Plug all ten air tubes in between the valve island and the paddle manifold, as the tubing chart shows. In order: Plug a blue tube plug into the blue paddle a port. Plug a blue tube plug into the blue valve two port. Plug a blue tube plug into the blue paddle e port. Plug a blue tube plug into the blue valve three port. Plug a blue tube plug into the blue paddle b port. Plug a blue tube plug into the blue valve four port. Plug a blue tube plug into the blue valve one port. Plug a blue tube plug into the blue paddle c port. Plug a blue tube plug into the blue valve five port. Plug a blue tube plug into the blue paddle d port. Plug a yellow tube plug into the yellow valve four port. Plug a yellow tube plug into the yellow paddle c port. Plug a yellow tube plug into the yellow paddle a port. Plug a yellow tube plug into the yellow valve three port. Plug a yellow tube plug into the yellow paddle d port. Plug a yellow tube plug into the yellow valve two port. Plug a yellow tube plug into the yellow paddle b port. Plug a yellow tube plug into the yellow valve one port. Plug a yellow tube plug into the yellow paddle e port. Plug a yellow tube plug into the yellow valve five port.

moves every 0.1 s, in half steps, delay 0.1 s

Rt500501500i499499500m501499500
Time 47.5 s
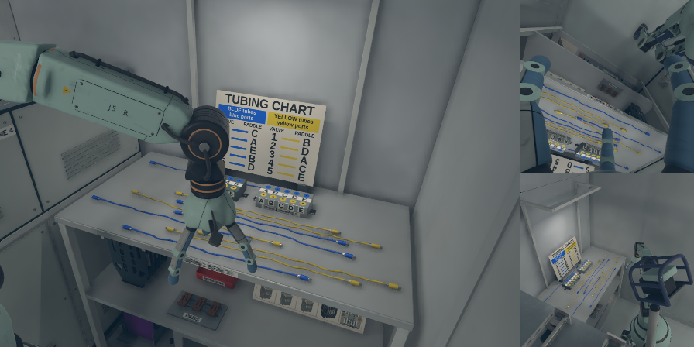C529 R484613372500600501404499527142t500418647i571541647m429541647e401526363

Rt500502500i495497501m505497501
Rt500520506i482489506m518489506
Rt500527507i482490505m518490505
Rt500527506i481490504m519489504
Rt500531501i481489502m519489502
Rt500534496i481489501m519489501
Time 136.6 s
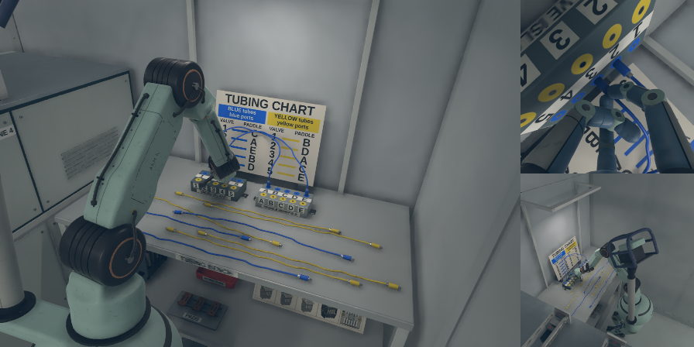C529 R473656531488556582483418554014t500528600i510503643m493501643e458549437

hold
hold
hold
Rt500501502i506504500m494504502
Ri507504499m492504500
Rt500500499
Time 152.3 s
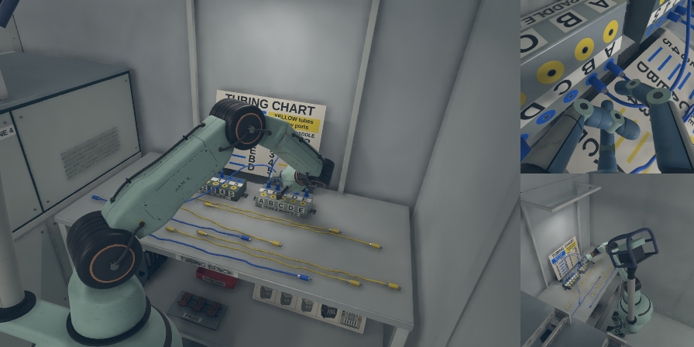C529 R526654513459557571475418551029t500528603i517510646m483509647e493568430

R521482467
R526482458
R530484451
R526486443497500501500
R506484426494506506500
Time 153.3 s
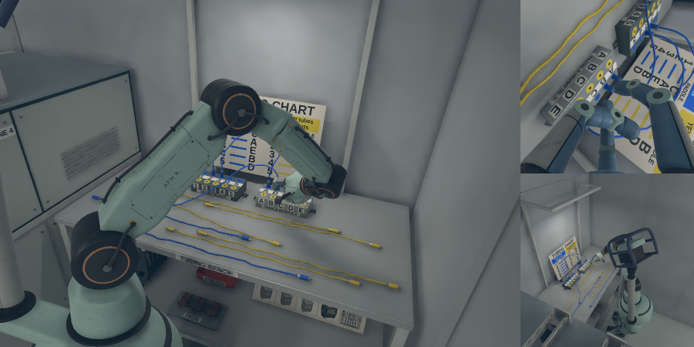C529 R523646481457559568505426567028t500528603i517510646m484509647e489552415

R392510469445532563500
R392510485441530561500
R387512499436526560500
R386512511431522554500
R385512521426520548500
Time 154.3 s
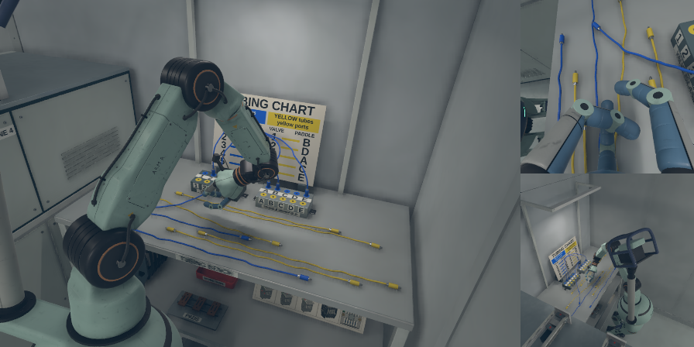C529 R457652481424563513561563548028t500529603i517510646m484510647e466548432

R389512547446502500500
R395516547456500495500
R409520543466498494500
R427522534478498495500
R449526518490498499500
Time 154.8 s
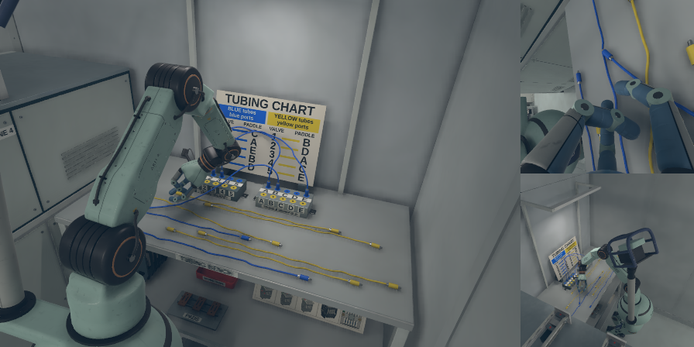C529 R431656491426565485563576519028t500528603i517510646m484510647e455554443

R469528507497498501500
R484518504
hold
hold
hold
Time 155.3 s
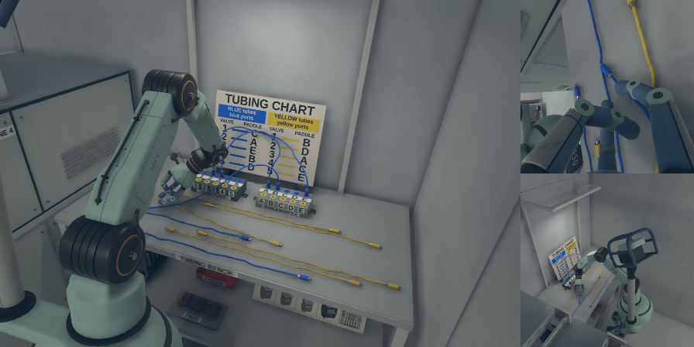C529 R423662493426565481563576516028t500528603i517510646m484510647e452558448

R489502496
R474504496500502500500
R464508493
R460510494500504500500
R464512493
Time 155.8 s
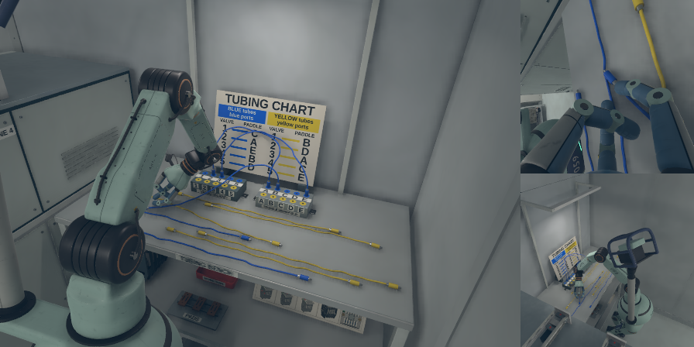C529 R417663492426565482563576515028t500528603i517510646m484510647e450557448

R468512494
R476516495
R485518502
R489512522
R490504539
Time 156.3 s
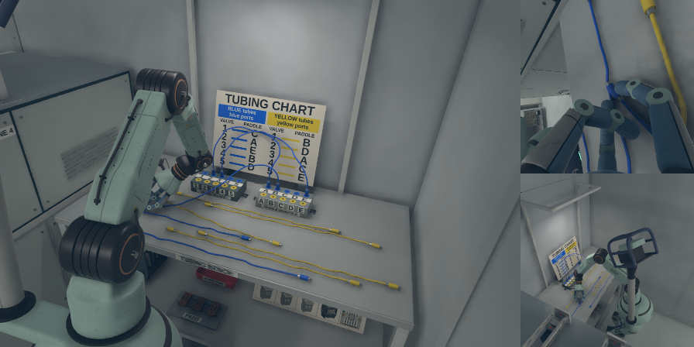C529 R410667492426565482563576514028t500529603i517510646m484510647e447558450

R501500523
R513500498
R513500491
R506500495
hold
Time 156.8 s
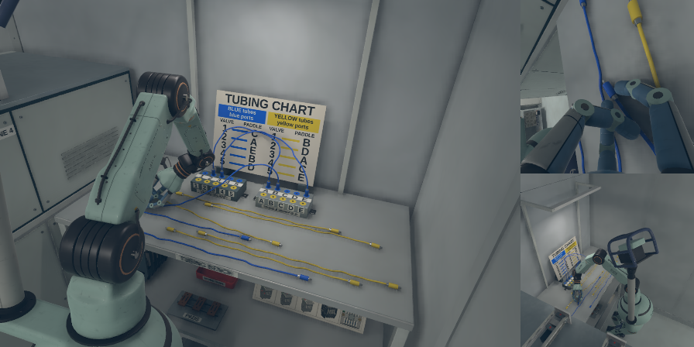C529 R411667495426565483563576514028t500528603i517510646m484509647e447560451

hold
hold
hold
R499506491500512500500
R496512484501522503500
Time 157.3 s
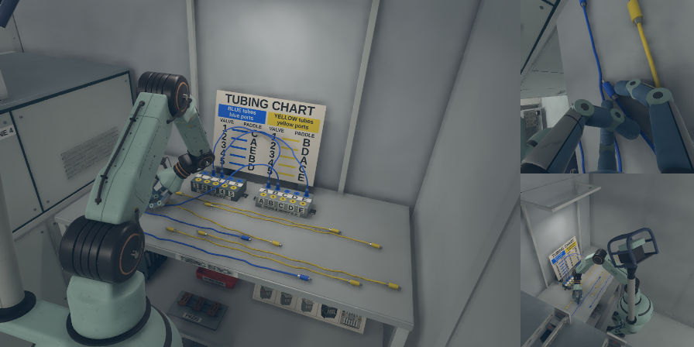C529 R411667495425565484563576514028t500528603i517510646m484509647e447560451

R497514489502516501500
R499512497500506500500
R498510499
R500506500
Ri500501501m500502500
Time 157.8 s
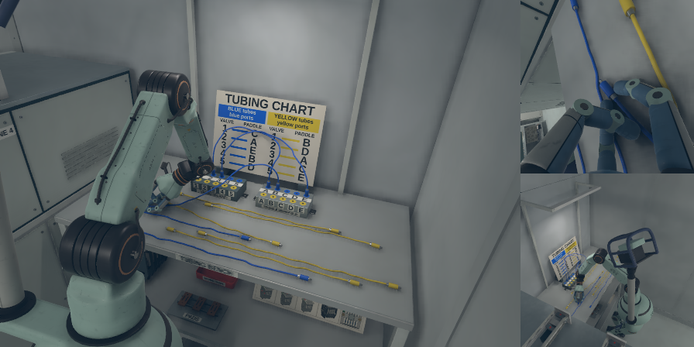C529 R411670493424564491563577508027t500529603i516508646m484508646e448559450

Ri500503501m499504500
Ri500504502m499505501
Ri501505502m499507501
Ri491498501m509499501
Ri483493491m515494494
Ri484493491
Ri488494491
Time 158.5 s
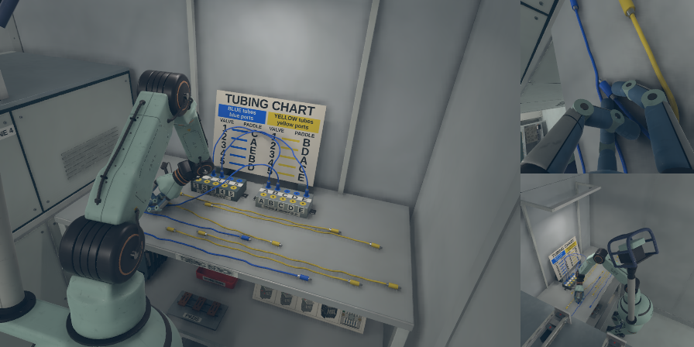C529 R411670493424564491564577508020t500529603i510507647m489507646e448559450

Ri491499495m508499495
Ri492501496m508500496
Ri492501497
hold
Rt500500498m509499496
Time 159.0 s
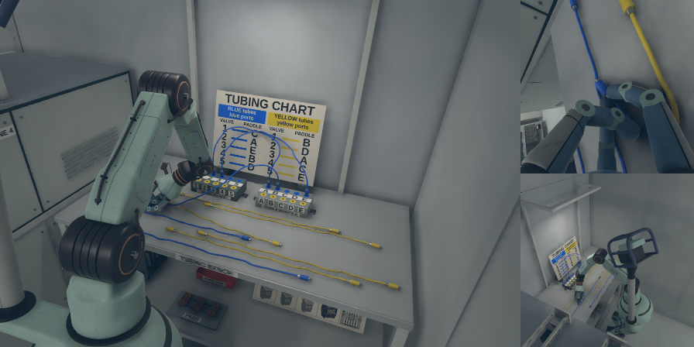C529 R411671493424564491564577508017t500528603i508503643m489505644e448559450

Rt500499497
R500502500
hold
R500500500
hold
Rt500501502i489495495m511495496
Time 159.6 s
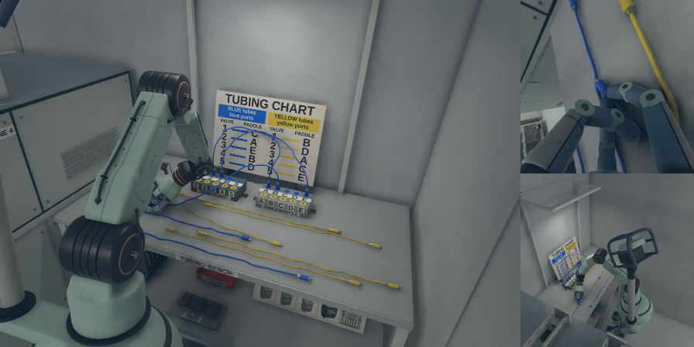C529 R411671493424564491564577508016t500527600i508504644m490505644e448559450

Ri485493489m515492489
Rt500501502m516492489
Ri485496490m515496490
Rt500500499i486500493m514500493
Rt500499498
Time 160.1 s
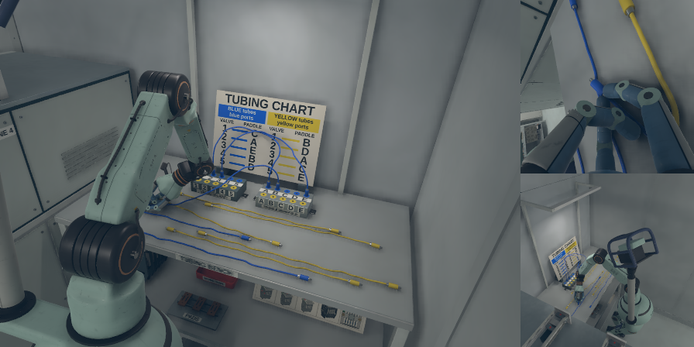C529 R411671493424564491564577508015t500528602i508498642m490500643e448559450

hold
hold
hold
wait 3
R502478501
R506450502503500499500
